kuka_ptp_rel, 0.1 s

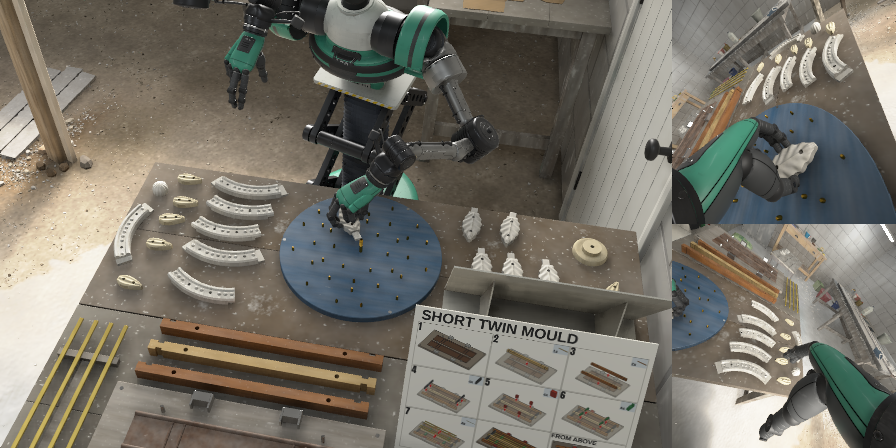R joints 127 37 -79 108 -99 96 -111, 502 -63 246, 0 0 -100, 100 0 0, 96, tips 15 -12 123, 23 106 124, 6 106 125, -10 40 66, -21 39 60. L joints 59 49 -25 95 74 -81 -17, 591 259 46, 1 -1 -100, -74 67 -2, 42, tips 15 -18 124, 24 -75 126, 6 -75 125, -10 -42 56, -22 -42 51. Torso joints 163. Base. Camera 1656 787 1309, -60 -32 -73, -48 88 1

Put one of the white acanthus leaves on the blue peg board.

L: PTP_REL {A1 -0.50, A2 0.06, A3 0.00, A4 0.01, A5 -0.08, A6 0.45, A7 -0.19}
L: GRIP(27.3)
